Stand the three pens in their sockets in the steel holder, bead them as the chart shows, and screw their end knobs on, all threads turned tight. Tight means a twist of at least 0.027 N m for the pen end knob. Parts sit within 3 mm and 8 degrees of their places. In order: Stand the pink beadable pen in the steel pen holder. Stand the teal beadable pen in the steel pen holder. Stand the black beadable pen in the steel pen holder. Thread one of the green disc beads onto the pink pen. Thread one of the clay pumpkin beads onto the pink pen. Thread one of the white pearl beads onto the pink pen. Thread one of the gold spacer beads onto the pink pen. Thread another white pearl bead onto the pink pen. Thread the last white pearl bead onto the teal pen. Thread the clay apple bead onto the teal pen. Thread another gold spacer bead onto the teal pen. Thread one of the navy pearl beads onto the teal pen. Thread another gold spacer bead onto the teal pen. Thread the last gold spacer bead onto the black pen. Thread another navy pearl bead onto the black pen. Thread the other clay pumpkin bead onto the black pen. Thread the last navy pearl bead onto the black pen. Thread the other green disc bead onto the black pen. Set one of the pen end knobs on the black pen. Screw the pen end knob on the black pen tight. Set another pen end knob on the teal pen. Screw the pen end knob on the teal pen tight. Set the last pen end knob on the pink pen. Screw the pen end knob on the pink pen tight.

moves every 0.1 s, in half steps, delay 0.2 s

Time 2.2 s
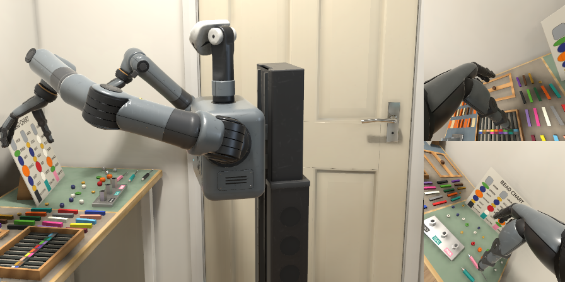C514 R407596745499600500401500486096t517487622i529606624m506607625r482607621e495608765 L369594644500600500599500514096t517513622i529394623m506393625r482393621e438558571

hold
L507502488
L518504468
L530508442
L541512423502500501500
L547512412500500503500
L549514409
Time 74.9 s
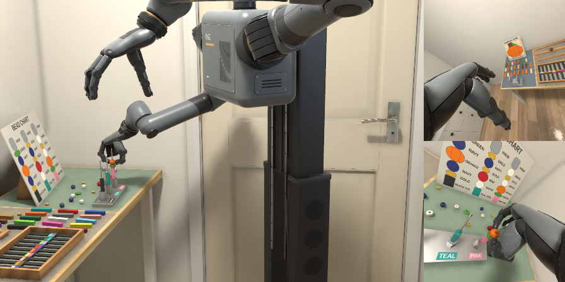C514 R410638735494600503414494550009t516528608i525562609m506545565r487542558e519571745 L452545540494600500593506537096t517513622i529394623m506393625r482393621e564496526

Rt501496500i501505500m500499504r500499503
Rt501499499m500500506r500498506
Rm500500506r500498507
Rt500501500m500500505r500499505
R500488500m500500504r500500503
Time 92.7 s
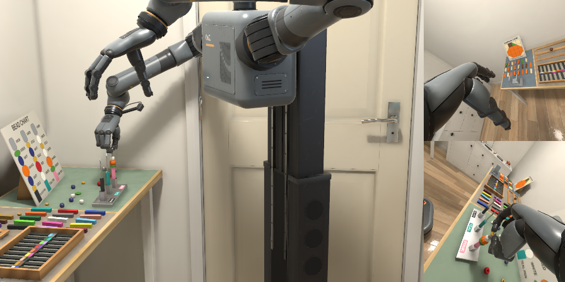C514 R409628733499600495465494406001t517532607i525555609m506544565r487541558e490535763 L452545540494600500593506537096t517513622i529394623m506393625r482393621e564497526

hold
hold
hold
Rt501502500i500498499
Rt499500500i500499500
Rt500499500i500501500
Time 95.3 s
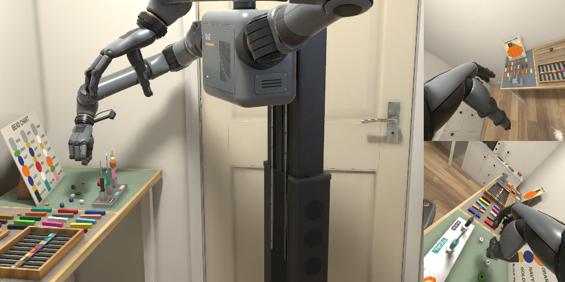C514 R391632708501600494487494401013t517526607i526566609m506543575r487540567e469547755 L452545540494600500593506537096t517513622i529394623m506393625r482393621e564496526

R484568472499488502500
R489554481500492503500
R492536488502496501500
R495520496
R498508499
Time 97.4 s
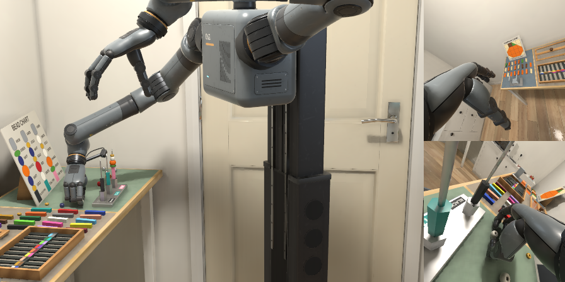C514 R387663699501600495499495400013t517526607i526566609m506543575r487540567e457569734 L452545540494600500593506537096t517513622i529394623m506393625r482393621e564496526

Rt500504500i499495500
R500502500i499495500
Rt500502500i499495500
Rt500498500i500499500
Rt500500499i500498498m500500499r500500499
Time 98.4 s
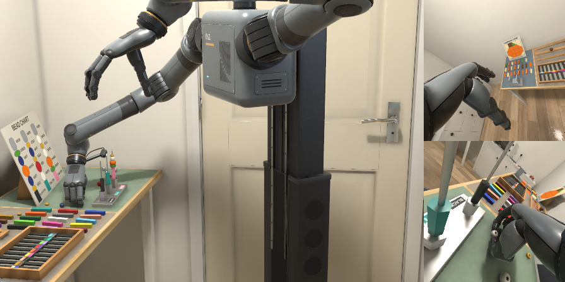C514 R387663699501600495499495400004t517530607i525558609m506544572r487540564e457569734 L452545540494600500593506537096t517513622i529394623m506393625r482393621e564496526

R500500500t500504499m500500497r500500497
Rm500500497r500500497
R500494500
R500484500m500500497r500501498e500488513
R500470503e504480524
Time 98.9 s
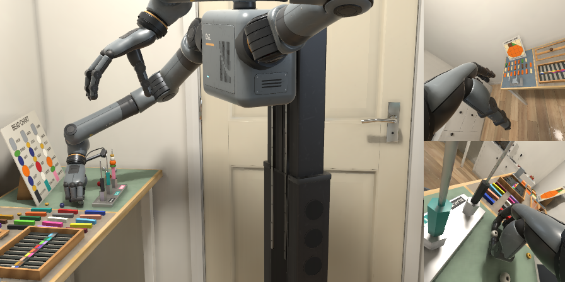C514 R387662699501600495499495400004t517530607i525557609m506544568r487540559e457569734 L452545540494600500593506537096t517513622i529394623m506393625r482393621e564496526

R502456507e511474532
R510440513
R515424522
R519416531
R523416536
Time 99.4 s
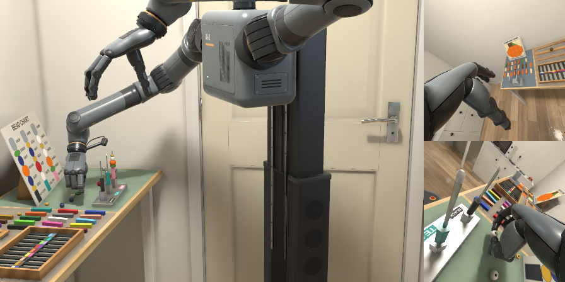C514 R388650701501600495499495400004t517530607i525557609m506544565r487541558e460563741 L452545540494600500593506537096t517513622i529394623m506393625r482393621e564496526

R526420541
R528426545e527432540
R533432552
R538440561
R542456566
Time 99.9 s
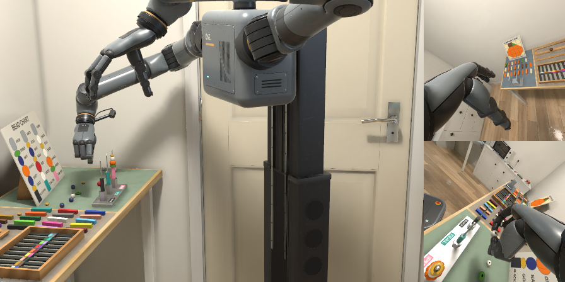C514 R395628713501600495499495400004t517530607i525557609m506544565r487541558e469546755 L452545540494600500593506537096t517513622i529394623m506393625r482393621e564496526

R542472566
R537484560
R527494547
R518500529
R507502513e502490501
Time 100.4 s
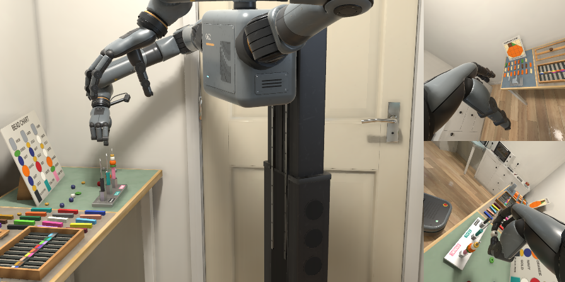C514 R406619729501600495499495400004t517530607i525557609m506544565r487541558e479532761 L452545540494600500593506537096t517513622i529394623m506393625r482393621e564496526

R500500503e496496499
Re500498500
hold
R502500501
R505504504
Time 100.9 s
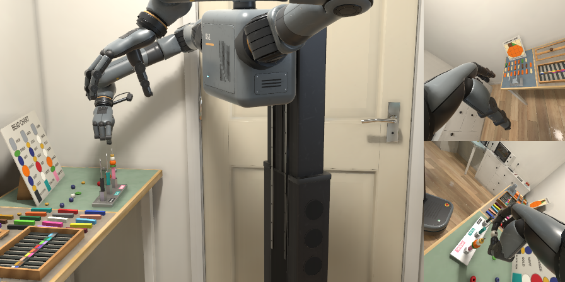C514 R407619732501600495499495400004t517530607i525557609m506544565r487541558e480531762 L452545540494600500593506537096t517513622i529394623m506393625r482393621e564496526

R511512509
R511516509
R506516505
R502514501
R498510496
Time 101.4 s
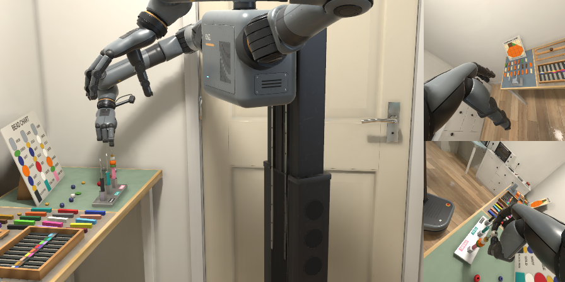C514 R409622733501600495499495400004t517530607i525557609m506544565r487541558e481532762 L452545540494600500593506537096t517513622i529394623m506393625r482393621e564496526

R498508496
R500510497
R498514499
R500516500
R502516501
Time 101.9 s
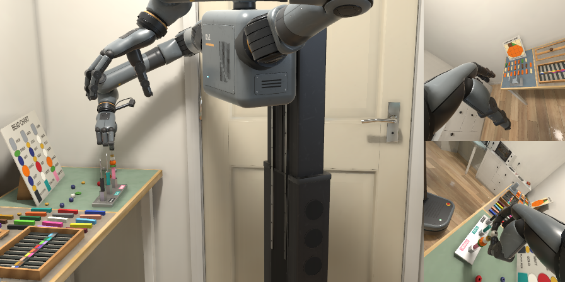C514 R409625733501600495499495400004t517530607i525557609m506544565r487541558e481534762 L452545540494600500593506537096t517513622i529394623m506393625r482393621e564496526

R500514500
R500508500
hold
hold
Rt501503499m500501500r500501500
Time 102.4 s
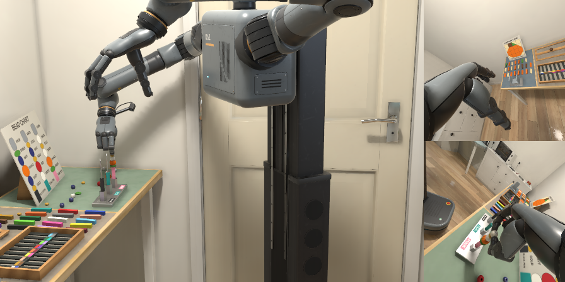C514 R409628733501600495499495400004t517530607i525557609m506544565r487541558e481537761 L452545540494600500593506537096t517513622i529394623m506393625r482393621e564496526

Rt500501500i500499500m500501500
Rt500499500i500501500m500499500r500499500
Rt500498500m500499500r500499500
Rt500498500i500502500
Rt500497500i500503500
Rt500496500i500506500m500500502r500500501
Rt500498500m500500505r500499505
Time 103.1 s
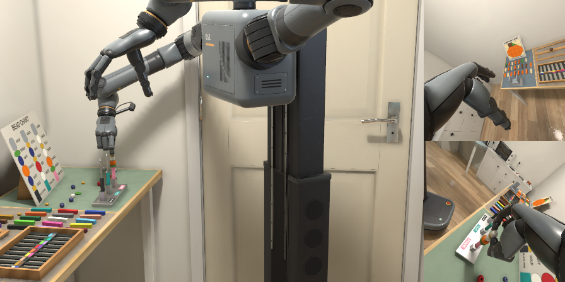C514 R409628733501600495499495400007t517528607i525559610m506543565r487541558e481537761 L452545540494600500593506537096t517513622i529394623m506393625r482393621e564496526

Rt500501500m500500506r500499506
Rt501502500m500500506r500499506
R500496500m500501505r500500504
R498476499
R492458497500506500500t500499500i500502499e499464504
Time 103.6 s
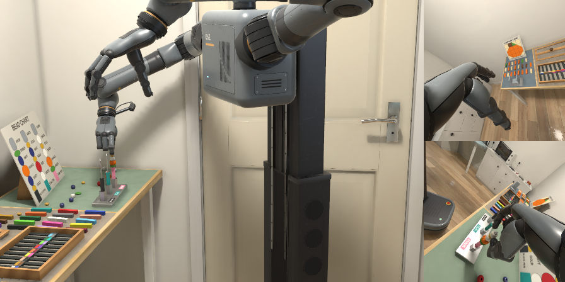C514 R409628733501600495499495400011t517527607i526565609m506543572r487540564e481537761 L452545540494600500593506537096t517513622i529394623m506393625r482393621e564496526

R468470479501520496500m500500501r500500501e481478498
R440494463502536491500
R431518461500542490500
R434536468499544489500
R440546473499546489500
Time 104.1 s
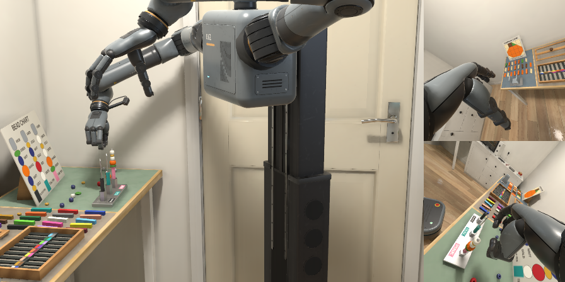C514 R400623727505600495480496402013t517526607i526567609m506544575r487540567e477533761 L453545540494600500593506537096t517513622i529394623m506393625r482393621e564496526

R448546479499546492500
R454548484498546493500
R456552488496546492500
R455556490496544492500
R455558492496544492500e473536473
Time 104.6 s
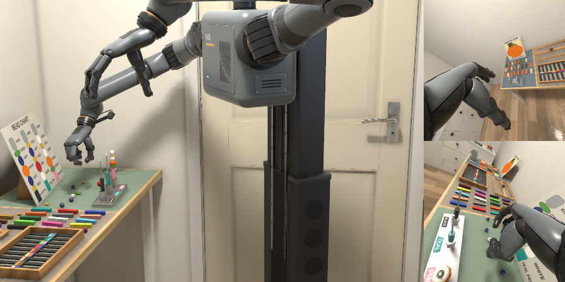C514 R385635721512599489440498420013t517526607i526567609m506544575r487540567e469545756 L452545540494600500593506537096t517513622i529394623m506393625r482393621e564496526

R461558494495540493500
R470554496497534495500
R478544498498526496500
R486532499498516499500
R494518498499508502500
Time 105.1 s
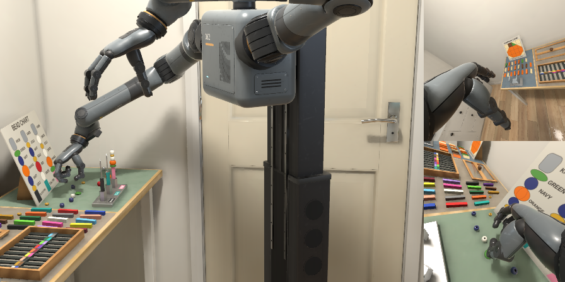C514 R375650719514597480416501446013t517526607i526567609m506544575r487540567e463556748 L452545540494600500593506537096t517513622i529394623m506393625r482393621e564496526

hold
R500500503
hold
R503502500
R508514493
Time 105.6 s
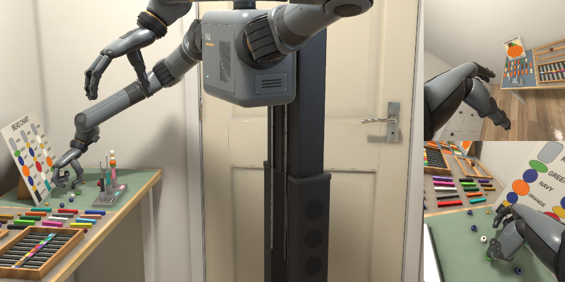C514 R373653719512597478413500451013t517526607i526567609m506544575r487540567e462559746 L452545540494600500593506537096t517513622i529394623m506393625r482393621e564496526

R512528489
R514532488
R512530489
R506524492
R501518496
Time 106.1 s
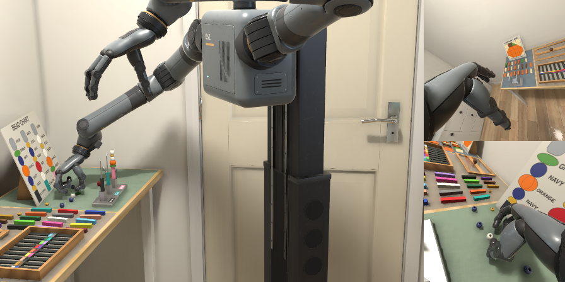C514 R376659717513597478413500451013t517526607i526567609m506544575r487540567e463562744 L452545540494600500593506537096t517513622i529394623m506393625r482393621e564496526

R500512500
R500506500
hold
hold
Rt500505500i500496500
hold
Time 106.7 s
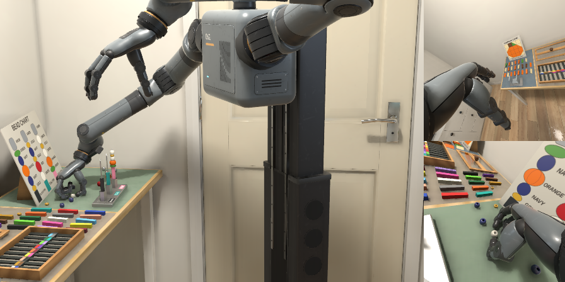C514 R376663716512597478413500451013t517526607i526567609m506544575r487540567e462565742 L452545540494600500593506537096t517513622i529394623m506393625r482393621e564496526

Ri499496500
Ri500495500
hold
Rt500501500i500495500
Rt500497500i500499500
Rt500500499i500499499m500500499r500501499
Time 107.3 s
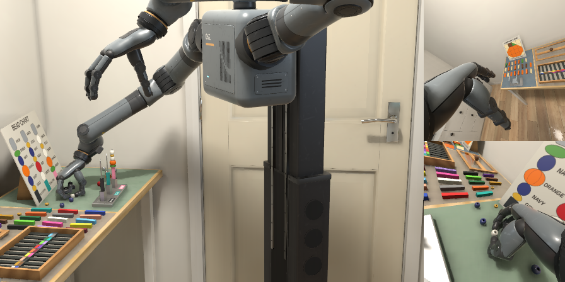C514 R376663716512597478413500451005t517531607i525560609m506544575r487540567e462565742 L452545540494600500593506537096t517513622i529394623m506393625r482393621e564496526

Rt501502499i500498498m500500497r500500497
hold
R500500503t500503500i500497499m500500497r500500497
Rm500500497r500500497
Ri500497499m500500497r500500497
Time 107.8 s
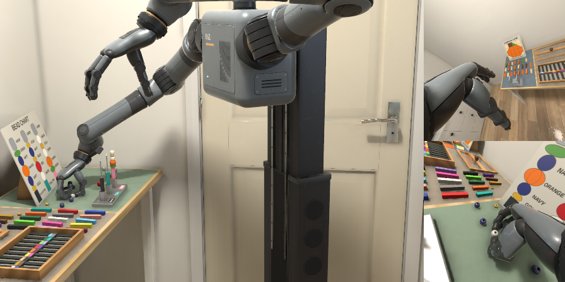C514 R376663716512597478413500451004t518531607i525559608m506544572r487540564e462565742 L452545540494600500593506537096t517513622i529394623m506393625r482393621e564496526

Rt500503499i500496499m500500497r500500497
Rm500500497
R500494500m500500497r500501498
R500484500
R503470500t501502500i500498499r500501499
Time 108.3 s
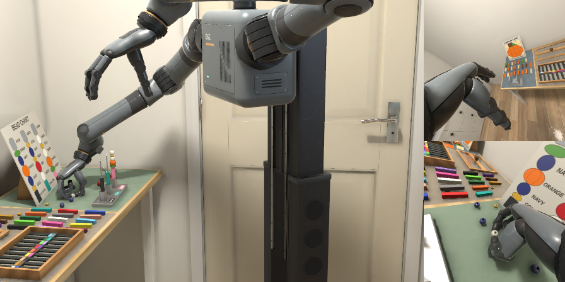C514 R376663716512597478413500451003t517531607i525558608m506544568r487540560e462565742 L452545540494600500593506537096t517513622i529394623m506393625r482393621e564496526

R507456501m500500501r500501500e506460531
R514440501r500500501
R524424501m500500502r500500502
R539416503
R549416503t501503499
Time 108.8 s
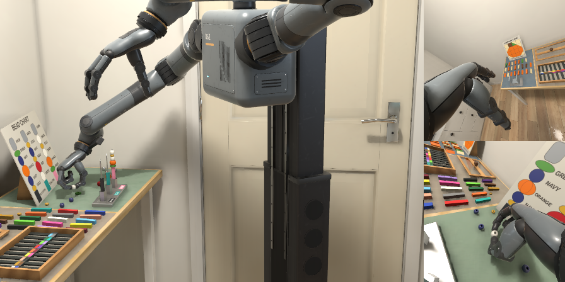C514 R378653717512597478413500451003t517531607i525558609m506544567r487542559e465556749 L452545540494600500593506537096t517513622i529394623m506393625r482393621e564496526

R556424504t501504499i500497499
R563430504m500500499r500500499
R559442503t501505498i500496498m500500498e515400510 Le500502500
R546458503r500501498e506420499
R534470502
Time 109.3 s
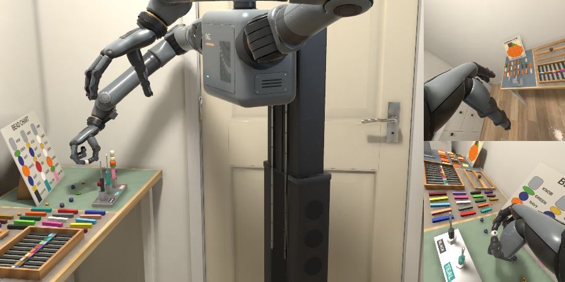C514 R392631718512597478413500451003t517531607i525558609m506544568r487541561e473529760 L452545540494600500593506537096t517513622i529394623m506393625r482393621e564496526

R532472502m500501499
R530472501e523470503
R527474501e532484508
R519482505e525494507
Re512500504
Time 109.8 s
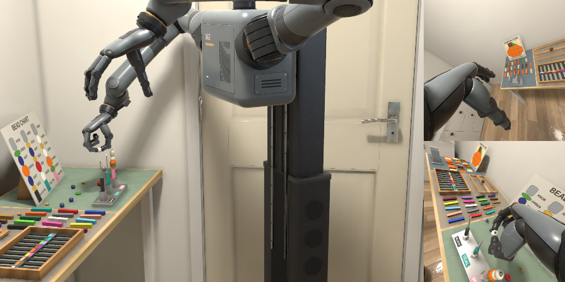C514 R402621718512597478413500451003t517532607i525558609m506545566r487542559e476512759 L452545540494600500593506537096t517513622i529394623m506393625r482393621e564496526

Rt501503499i499497499
Rt501502499m500499501
Rm500499502r500499501
Rr500499502
R507502498m500500502
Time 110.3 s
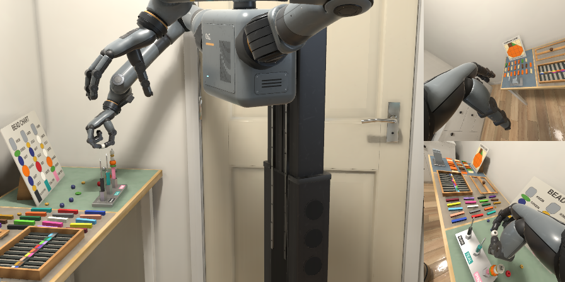C514 R404619718512597478413500451003t517532607i525558609m506545566r487542559e479511760 L452545540494600500593506537096t517513622i529394623m506393625r482393621e564496526

R516508492e506504502
R519514492e508508503
R513516493e503508502
R507514495e499510502
R498512496e493510499
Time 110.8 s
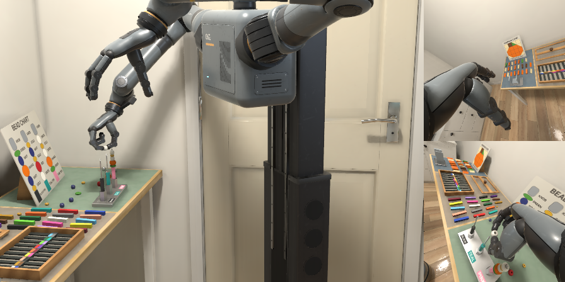C514 R407621717512597478413500451003t517531607i525558609m506544568r487541561e480512761 L452545540494600500593506537096t517513622i529394623m506393625r482393621e564496526

R497510498e493510499
R498510499e497508500
R500514500e493510499
R500518500e493510499
R500526500e490520500
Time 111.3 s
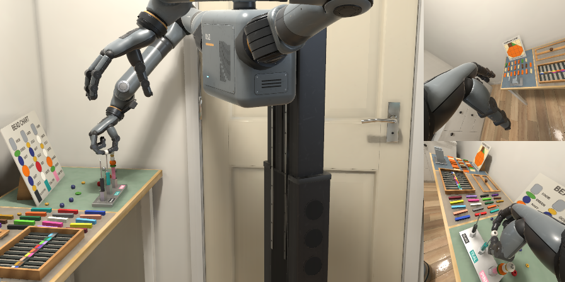C514 R407624716512597478413500451003t517531607i525558609m506544568r487541561e479514761 L452545540494600500593506537096t517513622i529394623m506393625r482393621e564496526

R502538501e492530501
R499544502e492536501
R499548502e496544502
R501542498e499540502 Le501504498
R501526498e498522499
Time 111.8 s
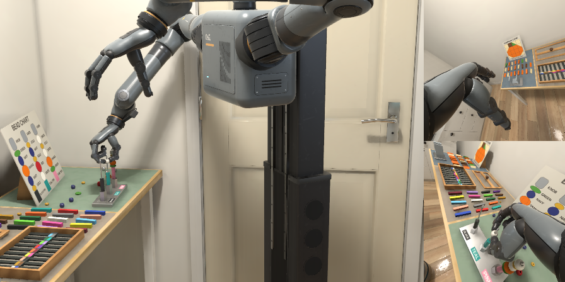C514 R407633716512597478413500451003t517531607i525558609m506544568r487541561e477521761 L452545540494600500593506537096t517513622i529394623m506393625r482393621e564497526

R500510500e500510500
hold
hold
R500500500
hold
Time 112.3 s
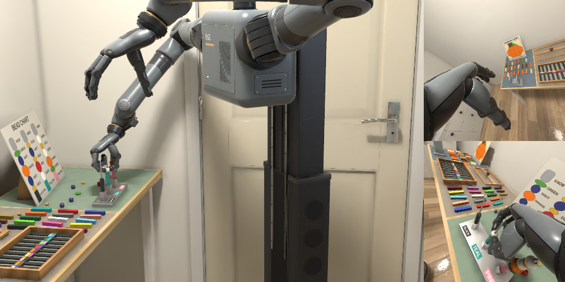C514 R407640716512597478413500451003t517531607i525558609m506544568r487541561e477528761 L452545540494600500593506537096t517513622i529394623m506393625r482393621e564497526

Rt501502500i500499500
R502500501t500501500i500499500
Rt500499500i500501500
Rt500498500i500502500
Rt500497499i500502499
Rt500497500i500503499
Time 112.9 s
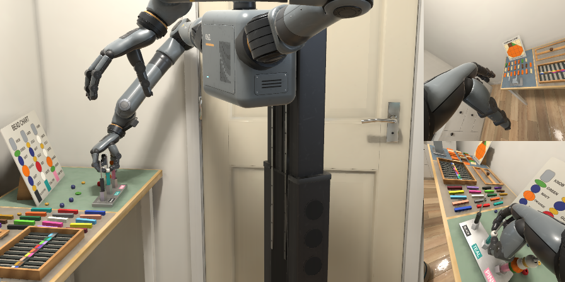C514 R407640716512597478413500451005t517530607i525559610m506544568r487541561e477528761 L452545540494600500593506537096t517513622i529394623m506393625r482393621e564497526

Rt500497500i500506500m500500502r500499502
Rt500499500m500500504r500499504
Rm500500505r500499505
Ri500501500m500500504
R500488500t501501501m500500503r500500502
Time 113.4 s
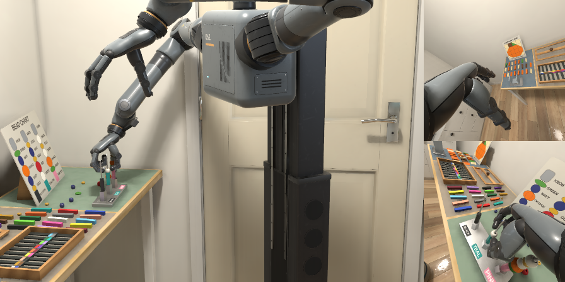C514 R407640716512597478413500451011t517527607i526565609m506544571r487540563e477528761 L452545540494600500593506537096t517513622i529394623m506393625r482393621e564497526

R498464499r500500501
R500444500r500500501
R501434498
R498434503501496498500t500497500i500503500
R489438520502488501500e544498512
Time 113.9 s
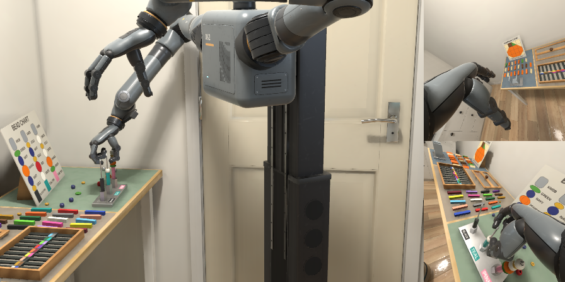C514 R407631717512597478413500451010t517528608i526565609m506544575r487540566e478521761 L452545540494600500593506537096t517513622i529394623m506393625r482393621e564497526

R478452544505482504500e561542520
R467482571507474508500e537566514
R463514578507468508500e506576502
R465534567505466509500
R468546556507468511500
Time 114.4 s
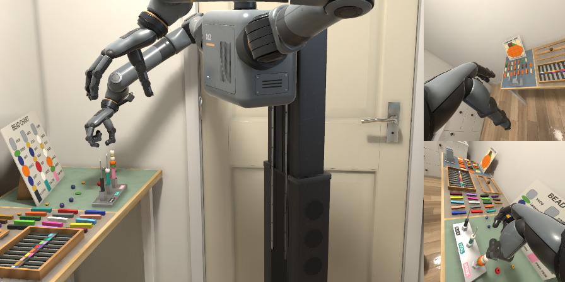C514 R402620728511598484422499437015t517525608i526568609m506544575r487540567e487523764 L453545540494600500593506537096t517513622i529394623m506393625r482393621e564497526

R473554547507468511500 L500500497
R479562542506466512500
R484570536506466512500
R485576532506468512500
R484574526504474511500
